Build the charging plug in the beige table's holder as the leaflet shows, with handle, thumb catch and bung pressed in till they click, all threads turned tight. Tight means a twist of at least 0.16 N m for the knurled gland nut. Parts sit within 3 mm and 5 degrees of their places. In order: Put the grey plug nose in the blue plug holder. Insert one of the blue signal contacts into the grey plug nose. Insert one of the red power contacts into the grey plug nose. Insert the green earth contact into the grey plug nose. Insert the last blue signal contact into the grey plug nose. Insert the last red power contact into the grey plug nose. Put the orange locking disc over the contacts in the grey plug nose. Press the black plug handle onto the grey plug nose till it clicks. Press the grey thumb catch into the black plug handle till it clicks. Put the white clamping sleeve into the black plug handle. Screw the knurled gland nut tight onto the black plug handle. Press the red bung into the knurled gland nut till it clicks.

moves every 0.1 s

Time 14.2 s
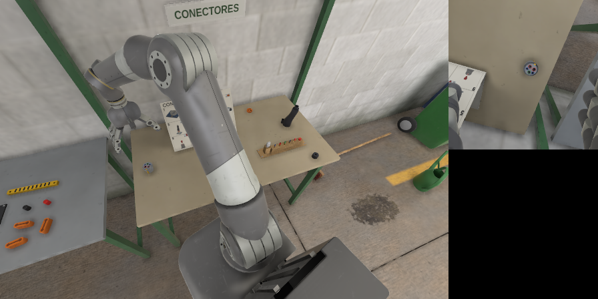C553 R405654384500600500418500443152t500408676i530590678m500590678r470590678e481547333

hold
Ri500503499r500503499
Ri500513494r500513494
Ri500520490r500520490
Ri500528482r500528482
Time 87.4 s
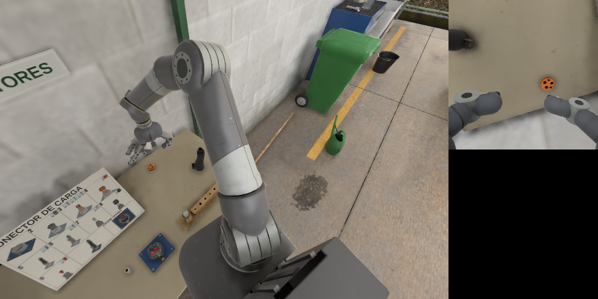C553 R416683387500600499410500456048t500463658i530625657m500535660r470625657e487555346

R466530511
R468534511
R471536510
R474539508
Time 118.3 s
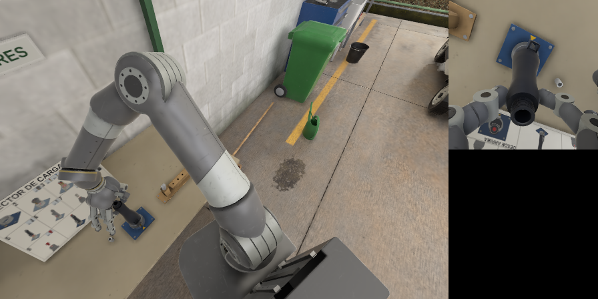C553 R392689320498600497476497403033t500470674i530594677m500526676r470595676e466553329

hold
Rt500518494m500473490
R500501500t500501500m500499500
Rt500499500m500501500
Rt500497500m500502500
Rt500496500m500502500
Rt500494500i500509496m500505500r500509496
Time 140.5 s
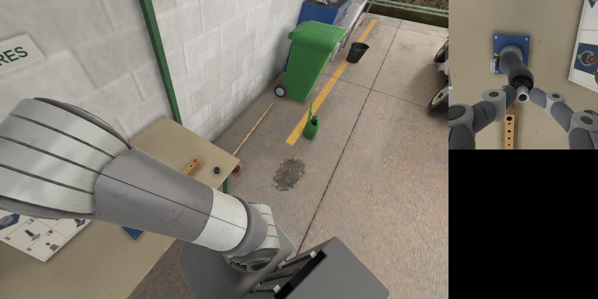C553 R392677319495600505419493559016t500479675i530597676m500518678r470594676e457541277

Rt500484500i500516490m500516500r500517491
Rt500483500i500516490m500518500r500517491
Ri500515490r500516490
Ri500514490m500507500r500515489
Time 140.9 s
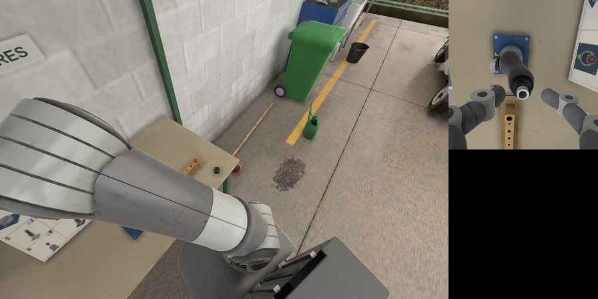C553 R392677319495600505419493559049t500463676i530613666m500535678r470612667e457541277

Ri500511492r500512491
hold
R500496500i500503497r500503497
R500489500r500502498
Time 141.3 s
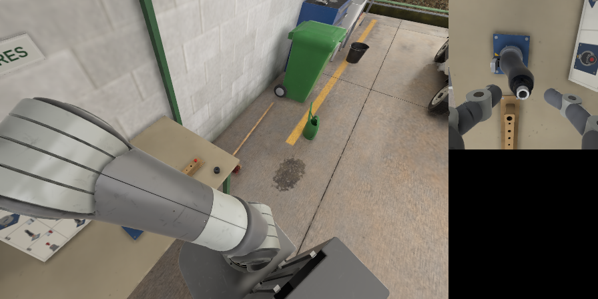C553 R392676319495600505419493559054t500460675i530622659m500537678r470622659e458541277

R503484502i500503497r500503497
R508485506500499500500i500504496r500505496
R518491513500496500500e512491505
R529497522500493500500r500503497e514491511
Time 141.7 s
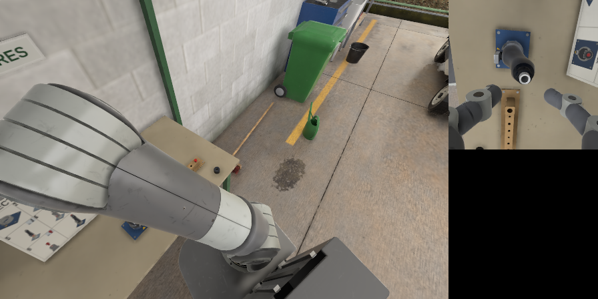C553 R396671322494600505418492556054t500460675i530622660m500537678r470624657e463538278

R537503527499490499500i500503497e515491517
R542507529499487499500e514493521
R543510530499485499500
R543512530500484499500
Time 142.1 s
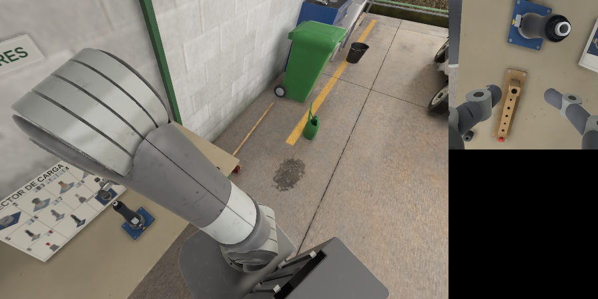C553 R413674335494600503408494539054t500460675i530621660m500537678r470625657e469534287

R542513530500483499500i500503497
R542513530500483499500
R542514530500483499500
R541516530500484498500i500503497
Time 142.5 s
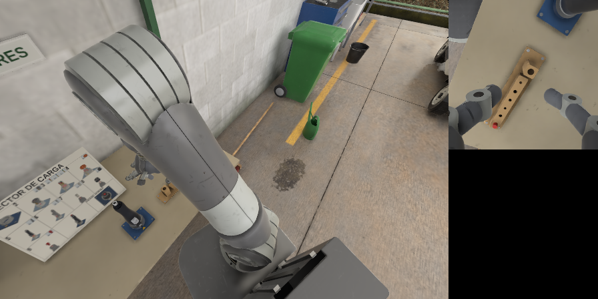C553 R432680348495600501401495514054t500460675i530620661m500537678r470625656e474534298

R541517530500484498500
R541517529500483499500i500503497e505507528
R541518529500483499500i500503497
R541519528500484499500i500503497
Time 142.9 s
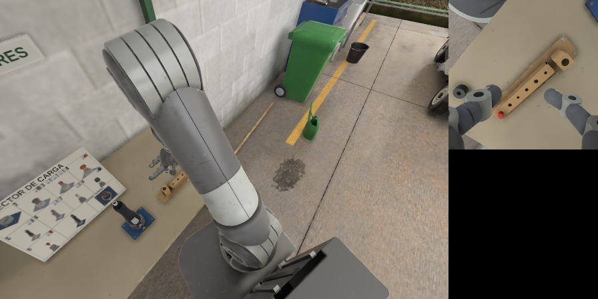C553 R451688361497600499401497488054t500460675i530618663m500537678r470625656e477537312

R540520529501484499500i500503497
R540522529501483499500i500503497
R539523528501483499500i500504496
R538524527501484499500
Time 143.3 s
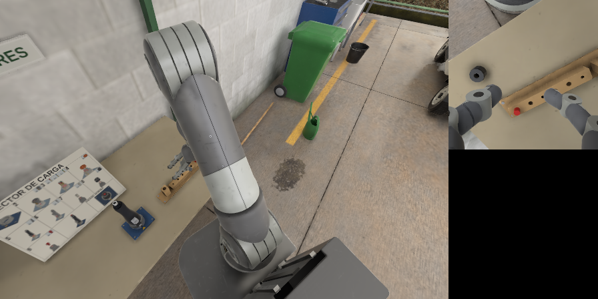C553 R468698374498600499407498462054t500460675i530615665m500537678r470625656e483542328

R537527526501484499500i500506495
R535530525501485499500
R531533522501488499500
R526535518500491499500i500505496e511528532
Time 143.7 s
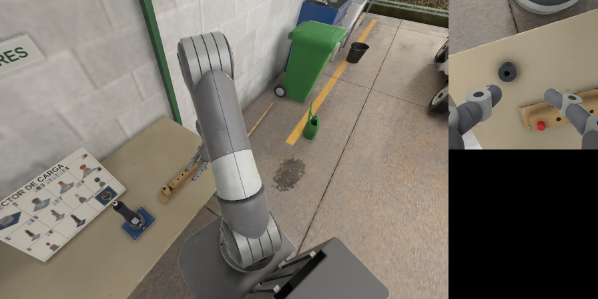C553 R484711385500600499418500442054t500460675i530618663m500537678r470625656e491552344

R518532512501494500500i500505496e507526526
R508526506501497500500i500505496e504520518
R502516502i500505496e501512510
R501506500e499504503
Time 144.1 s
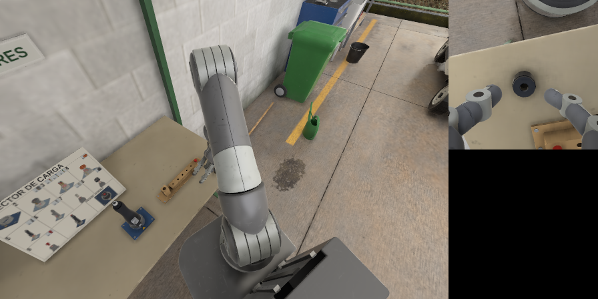C553 R489723389500600499422500438054t500460675i530623659m500537678r470625656e493562353

hold
Ri500502498
hold
R499500499500493500500
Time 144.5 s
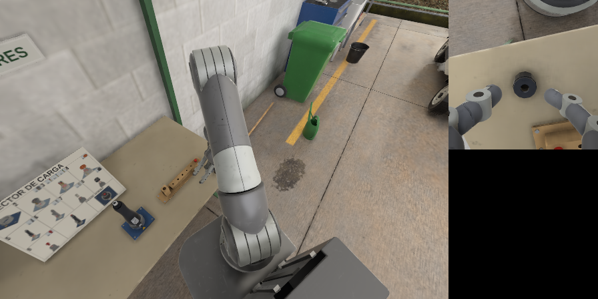C553 R489723389500600500422500438054t500460675i530623659m500537678r470625656e493562353

R498501498500480500500
R498504498500479500500
R499508499500489500500
R500512500
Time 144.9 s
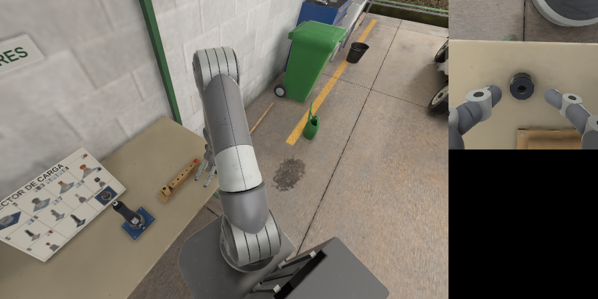C553 R488725388500600500439500421054t500460675i530623659m500537678r470625656e494563355

R500514500
R500512500
R500509500
R500505500
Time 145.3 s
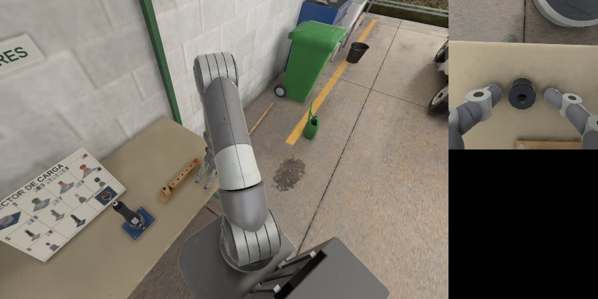C553 R489730388500600500439500421054t500460675i530623659m500537678r470625656e494567357

hold
hold
hold
R500493500
R500487500
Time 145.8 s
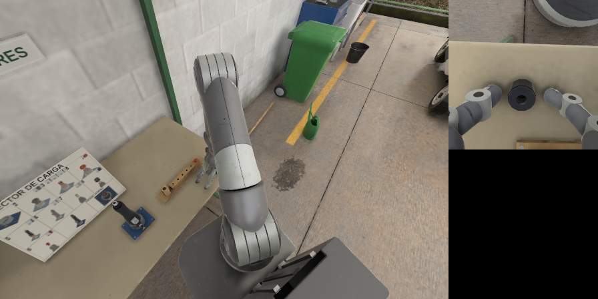C553 R489729388500600500439500421054t500460675i530623659m500537678r470625656e494567357

R500483500500502500500
R500482500500505500500
R500486500500517500500
R500491500500529500500
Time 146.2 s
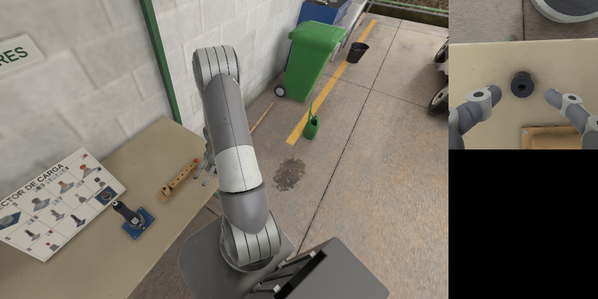C553 R488722388500600500429500429054t500460675i530623659m500537678r470625656e494561353

R500499500500532500500
R500505501500527500500e488505500
R500505501500515500500
R500501500500505500500
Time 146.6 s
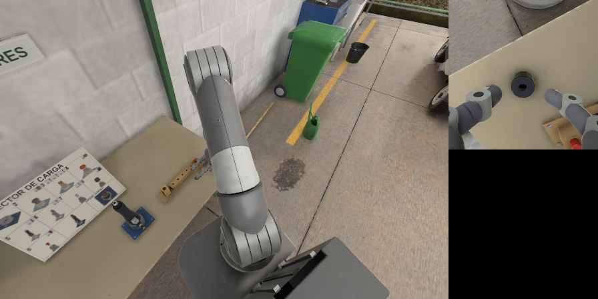C553 R489723388500600500408500461054t500460675i530623659m500537678r470625656e490562352

hold
hold
R500506500
R500512500
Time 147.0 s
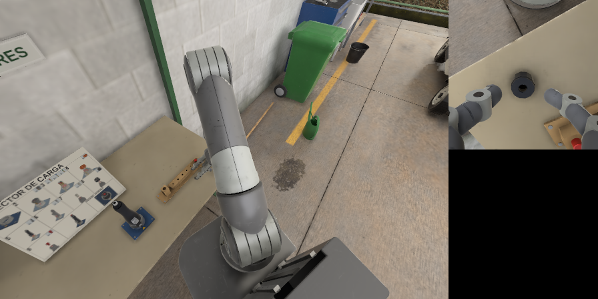C553 R489724388500600500408500462054t500460675i530623659m500537678r470625656e490562353

R500514500
R500513500
R500511500
R500507500
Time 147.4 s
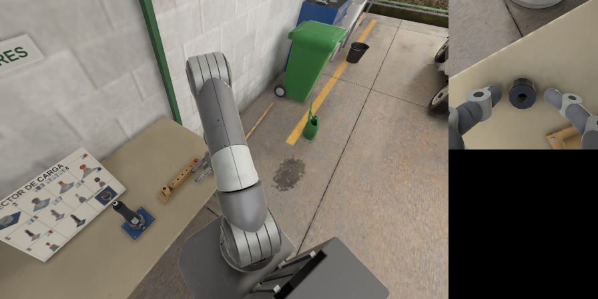C553 R489730388500600500408500462054t500460675i530623659m500537678r470625656e490567356

R500504500
R500501500
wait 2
Rt500503500i500502498m500496500
Rt500504500m500495500
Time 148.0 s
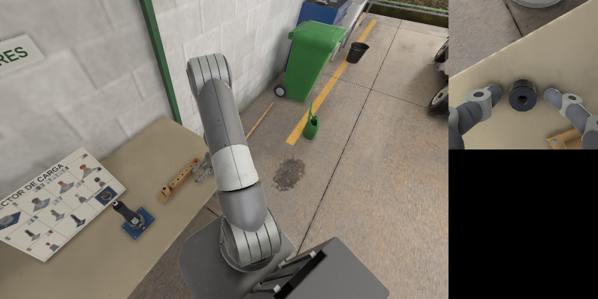C553 R489731388500600500408500462053t500460675i530623659m500537678r470625656e490568357

R499500500500501500500
Rt500504500m500495500
Rt500504500m500496500
Rt500504500m500496500
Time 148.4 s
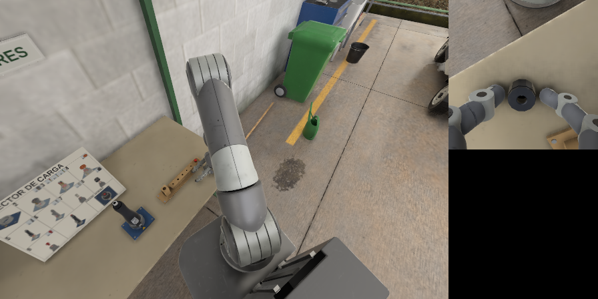C553 R488731388500600500407500463043t500465675i530622659m500531678r470625656e490568357

Rt500504500m500496500
Rt500504500m500496500
Rt500504500m500496500
R500498500t500504500m500496500
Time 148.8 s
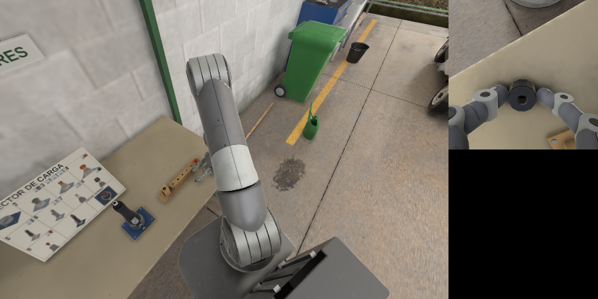C553 R488731388500600500407500463034t500469675i530622659m500527678r470625656e490568357

R500492500t500504500m500496500
R499483499500499500500t500501500m500497499r500499501
R495472495500498500500t500505499i500499500m500490497r500494505
R489463491500496500500t500509497i500495504m500483494r500493506
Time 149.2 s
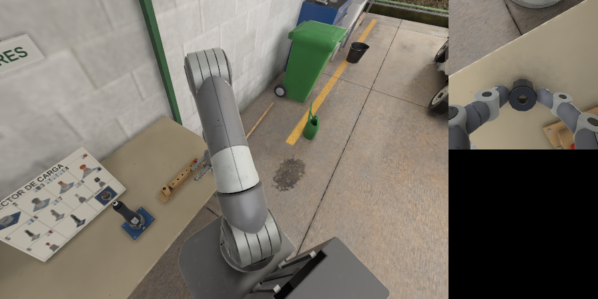C553 R487723387500600500408500461031t500470676i530621660m500525678r470624658e490561352

R480460486500493500500t500510497i500492506m500483494r500493506
R472461481499490500500t500512496i500494505m500483494r500492506e484471464
R467465477499487499500i500496503r500492506e482474463
R465468475500484499500i500498501r500492506e487477465
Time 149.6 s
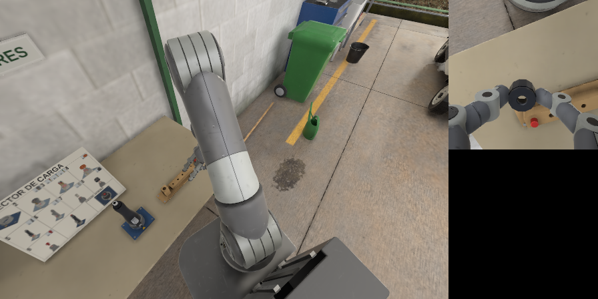C553 R476706379500600500415500448029t500471675i530611669m500524677r470614665e485548336

R464471474499483500500r500492505e490480467
R463473474499483500500t500511497i500498501r500492505e492483468
R462475474500483500500i500495503r500492505
R461476472500483500500i500494503r500492505
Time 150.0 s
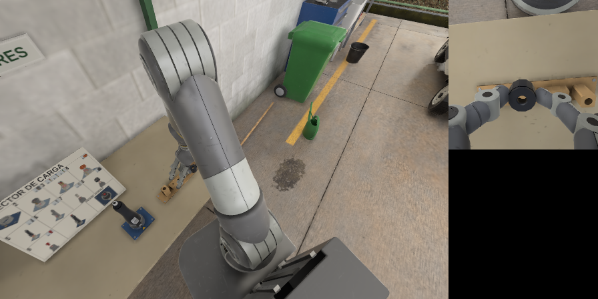C553 R460693368500600501432501427029t500471675i530608670m500524677r470605671e481539321

R461477472499483500500
R460478472499483500500i500496502
R460479473499483500500i500495503r500499500
R460480472500483500500
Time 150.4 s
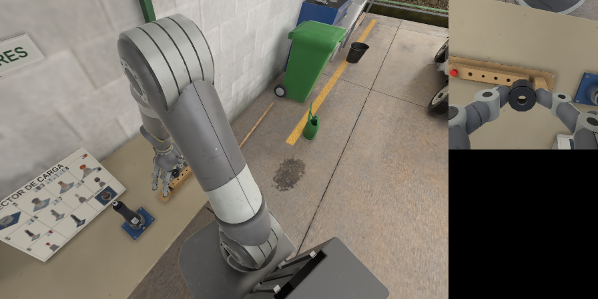C553 R442683355500600500454500411029t500471675i530601674m500524677r470599675e480535311

R459481471500483500500
R459482471499483500500i500499500r500497501
R459482471499483500500e493498486
R459482472500483500500
